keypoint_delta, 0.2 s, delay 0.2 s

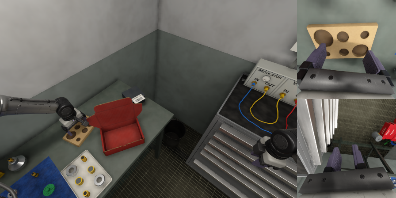R 439 585 185, 0 100 0, -34 0 -94, 30. L -401 699 403, 0 100 0, -59 0 -81, 94. Base. Camera 768, 0 76 65, 100 0 0

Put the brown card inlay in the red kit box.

R500500500500499500499499500 L498517509481500514514501485
